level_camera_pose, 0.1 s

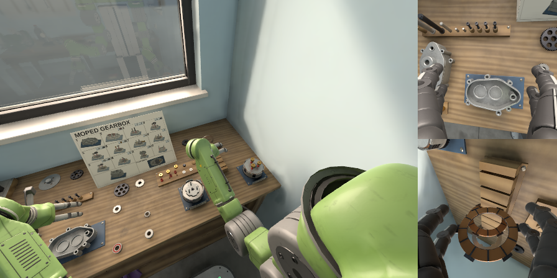R 28 662 520, 26 82 52, -77 50 -40, 114, tips 18 -65 147, 18 65 147, -18 59 147, -18 -58 148. L -554 605 197, -29 91 30, 89 15 43, 126, tips 18 74 147, 18 -74 147, -18 -74 147, -18 74 147. Base. Camera 770, 0 72 70, 100 0 0
R507666380526582552423550460114t500500500i500500500m500500500r500500500 L362651299471591530589515543126t500500500i500500500m500500500r500500500 B500500500

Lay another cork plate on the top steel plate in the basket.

R505654375523587543435547440114m500494501r500505501
